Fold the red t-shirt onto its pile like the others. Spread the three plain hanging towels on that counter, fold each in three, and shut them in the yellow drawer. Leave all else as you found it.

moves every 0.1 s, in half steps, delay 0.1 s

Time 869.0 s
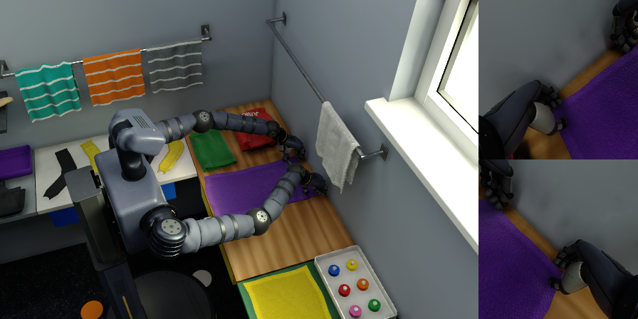C546 R573895580502600501588498548026t514525625i521567625m504565626r487567621l472569609e512837497 L558895627502600500402502479026t515475624i521433625m504433625r488434622l472431609e459822610

Rt501506500i500494500m500494500r500496500l500495500 L503506499t500496500i500504500m500504500r500506500l500505500
Rt501507500i500494500m500494500r500496500l500495500 Lt500495500i500504500m500504500r500506500l500505500
Rt500507500i500494500m500494500r500496500l500495500 Lt500495500i500504500m500504500r500506500l501505500
Rt500507499i500494499m500494499r500496500l500495500 L502506501t500494500i500504500m500504500r500506500l501505500
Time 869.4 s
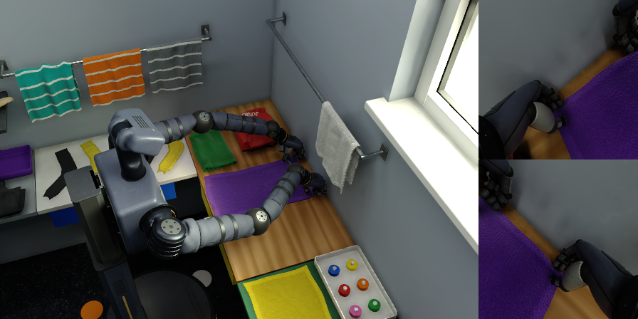C546 R573895579502600501588498548013t515531625i521560626m504558626r487562621l472562609e511837498 L558895627502600500402502479018t515471625i521438625m504438625r488441622l472438609e459823610

Rt500508499i500493499m500494499r500496500l500495500 Lt500494500i500505500m500504500r500506499l500505500
R503510499t501508499m500494500r500496500l501495500 Lt500494499i500505500m500504500r500506499l500505500
Rt501502499i500495500m500495500r500496500l501495500 Lt500493499i500505500m500504500r500505500l500505500
Ri500494499m500494499r500495500l500495500 Lt500494500i500505500m500504501r500504500l500505500
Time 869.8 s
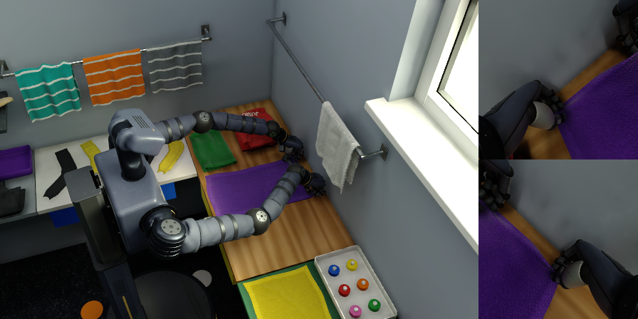C546 R573895580502600501588498548003t514535625i521554626m504552626r487557621l472556609e511837498 L558895627502600500402502479007t515465625i521443626m504443625r488449621l472444609e459823610

Rt501502499i500493499m500498499r500495500l500495500 Lt500495500i500506500m500504500l500505500
Rt502515495i499493497m500496497r500492500l500496500 Lt500498499i500506499m500505500
Rt504530488i498486493m501492495 Li500507498m500506499
Rt506543478i498481489m501488493 Li500503499m500507499
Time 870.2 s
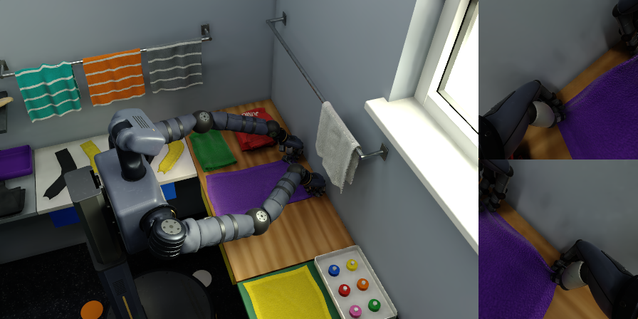C546 R574895580502600502588497548002t514533625i521550625m504550626r487551622l472550609e511837498 L558895627502600500402502479003t515465626i521447626m504446626r488453621l472450609e459823610

Rt507543477i499481489 L500506500t500491498i499504499m500502499
Ri500480489m500487493 Lt502475491i498511495m500505496
Lt504461482i498519491m501509494
R500510500 Lt506456476i498523488m501512493
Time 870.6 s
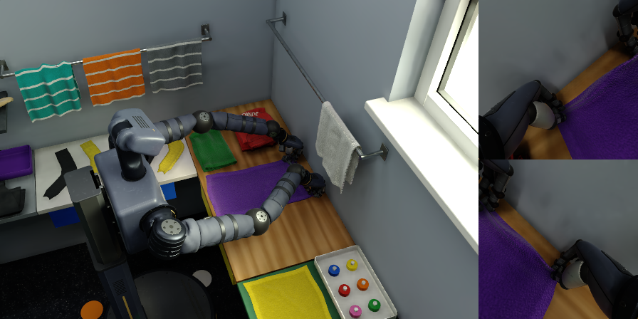C546 R574895579502600501588497548000t515537624i521551625m506552626r487547621l472549609e511838498 L558895627502600500402502479002t515466625i521449626m504448626r488453621l472451609e459823610

hold
R501510498t505539479i497477489 L502504501t506458477
hold
hold
R503512499m504487493 L502504501
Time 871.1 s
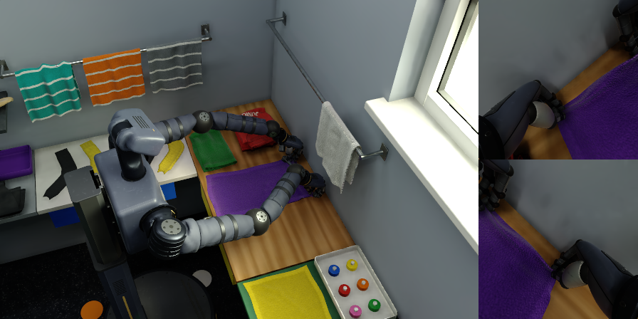C546 R573895579502600502588497548000t515539624i522552626m502550626r487547621l472549609e511838497 L558895627502600500402502479000t515463625i521449626m504448626r488453621l472451609e459823610

Rt506539478
Ri497477488
hold
R500510500
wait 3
